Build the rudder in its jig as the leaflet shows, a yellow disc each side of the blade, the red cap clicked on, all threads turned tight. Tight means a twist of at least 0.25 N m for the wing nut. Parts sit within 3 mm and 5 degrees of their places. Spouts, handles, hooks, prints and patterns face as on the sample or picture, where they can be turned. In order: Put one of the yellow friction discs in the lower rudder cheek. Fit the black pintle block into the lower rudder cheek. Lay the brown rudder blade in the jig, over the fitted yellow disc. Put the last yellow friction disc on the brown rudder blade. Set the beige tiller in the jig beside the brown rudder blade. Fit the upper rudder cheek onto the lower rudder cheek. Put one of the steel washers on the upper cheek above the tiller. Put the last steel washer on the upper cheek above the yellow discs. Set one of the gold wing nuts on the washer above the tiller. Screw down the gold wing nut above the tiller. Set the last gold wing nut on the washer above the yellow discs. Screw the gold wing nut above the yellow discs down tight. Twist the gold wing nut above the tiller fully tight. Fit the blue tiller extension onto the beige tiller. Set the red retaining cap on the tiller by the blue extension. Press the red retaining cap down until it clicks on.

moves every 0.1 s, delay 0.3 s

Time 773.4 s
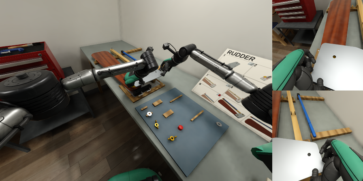C544 R541588382463592489506514599028t516517607i516577607m506543575r490540566l478539560e599552289 L498588354523593530595486471029t516483607i516423608m506457574r490460566l478461560e441542285 E488536

hold
hold
hold
R499501496500500500500 L499501496500500500500
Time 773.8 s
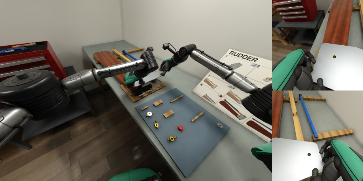C544 R541588382463592489506514599027t516517606i516577607m506543575r490540566l478539560e600552289 L499588354523593530595486471028t516483607i516423608m506457574r490460566l478461560e442542285 E488536

R497503493 L497503492
R495506493500499500500i501494499 L497506492
R495508494i501496499 L498508494
R496507496i501497500 L499507497t499499500i501503499
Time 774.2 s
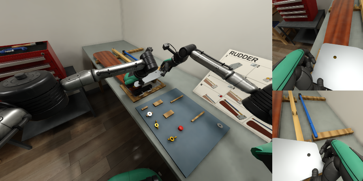C544 R541588381463592489507514599027t516517607i516575607m506543575r490540566l478539560e600552289 L498589353523593530595486472028t516483607i516425607m506457574r490460566l478461560e441543284 E488536

R498504498 L501505499
R498502499i501498500
Ri501498499 Li500502499
Ri501499499
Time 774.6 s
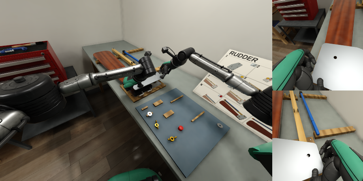C544 R540592379463592489506515599027t516517607i516574607m506543575r490540566l478539560e601553288 L497592351523593530595486472026t516483607i517426607m506457574r490460566l478461560e438545284 E488536

Lt499500500i500501499
hold
R498499500500499500500i500499499 L500500500500499500500
R498500501499498499500 L499501499i501501499
R498501502 L498501499499499499500
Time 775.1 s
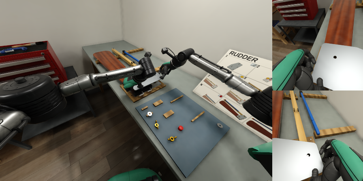C544 R540593379463592489506515599027t516517607i517575608m506543575r490540566l478539560e601553288 L497593351523593530595486471026t515482607i516425607m506457574r490460566l478461560e438545284 E488536

R498501502500499499500 L497501499t500501500
R499500500500499499500 Li500501499
L499499499500500500500
Ri500500499 L500499499t501500500
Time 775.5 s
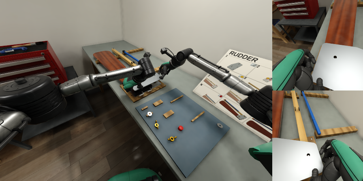C544 R539594380465593487505516599027t516517607i516576607m506543575r490540566l478539560e600554289 L496594351524593529595484473027t515482607i517424607m506457574r490460566l478461560e438546284 E488536

R500498500
Ri500501500 Li500500499
R500499500 Li500500499
Li500499500
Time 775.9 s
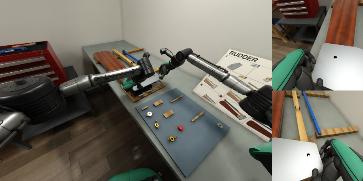C544 R539594380465593486504516599028t516517607i516576607m506543575r490540566l478539560e599554289 L496594351524593529595484473027t516483607i516424607m506457574r490460566l478461560e438546284 E488536

R501499499 L500499499
R501499499
R501501499 L500500499i500501500
L500501499
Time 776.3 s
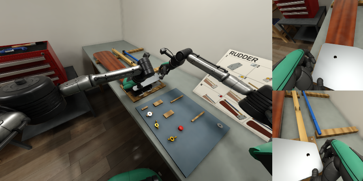C544 R539594380465593486504516599028t516517607i516577607m506543575r490540566l478539560e599554289 L496594351524593529595484473028t516483607i516423607m506457574r490460566l478461560e438546284 E488536

R500502500 L500502499
R500503500 L500502499
R500503499 L500503499
R500503499 L500503499
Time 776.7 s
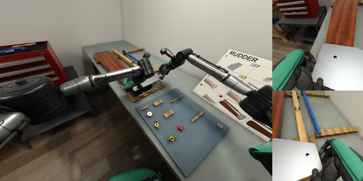C544 R540594380465593487504516599028t516517607i516576607m506543575r490540566l478539560e599554289 L496595351524593529595484473028t516483607i516423608m506457574r490460566l478461560e438546284 E488536

R500503500 L500503500i500500499
R500502500 L500502500
R500501500 L500501499
L500501499
